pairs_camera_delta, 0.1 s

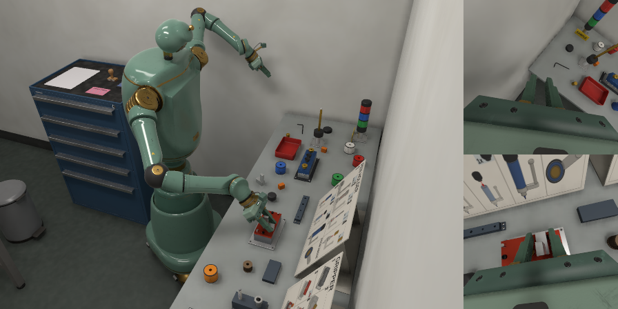R 150 270 1460, 64 74 21, -39 55 -74, 31. L 198 -439 2084, 68 58 45, 5 58 -82, 19. Base. Camera 1157, -4 -81 -59

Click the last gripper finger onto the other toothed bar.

R: position x=-1 y=-10 z=-7 | L: position x=+0 y=+0 z=+0 | base forward=+0 left=+0 turn_left=+0.0
